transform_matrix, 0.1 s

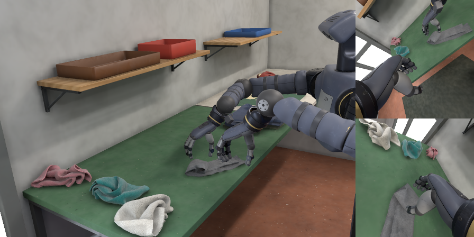R 578 2 76, 3 1 -100, 97 24 4, 63, tips 15 8 124, 21 86 125, 4 86 125, -13 86 122, -27 88 110. L 459 288 193, 0 0 -100, -82 58 0, 52, tips 15 -13 124, 21 -80 125, 4 -80 125, -13 -81 122, -27 -83 109. Base. Camera 548 1229 647, 9 -94 -32, -100 -7 -5
right matrix: -0.242 0.970 0.034 0.578 0.970 0.242 0.013 0.002 0.005 0.036 -0.999 0.076; gripper: 0.063; thumb: 0.015 0.008 0.124; index: 0.021 0.086 0.125; middle: 0.004 0.086 0.125; ring: -0.013 0.086 0.122; little: -0.027 0.088 0.110
left matrix: -0.578 -0.816 0.002 0.459 -0.816 0.578 -0.001 0.288 0.000 -0.003 -1.000 0.193; gripper: 0.052; thumb: 0.015 -0.013 0.124; index: 0.021 -0.080 0.125; middle: 0.004 -0.080 0.125; ring: -0.013 -0.081 0.122; little: -0.027 -0.083 0.109
base: 0.000 0.000 0.000

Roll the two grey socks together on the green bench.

right matrix: -0.242 0.970 0.034 0.607 0.970 0.242 0.014 0.003 0.005 0.036 -0.999 0.081
left matrix: -0.578 -0.816 0.002 0.459 -0.816 0.578 -0.002 0.289 0.001 -0.002 -1.000 0.193; thumb: 0.015 -0.014 0.124; middle: 0.004 -0.079 0.125
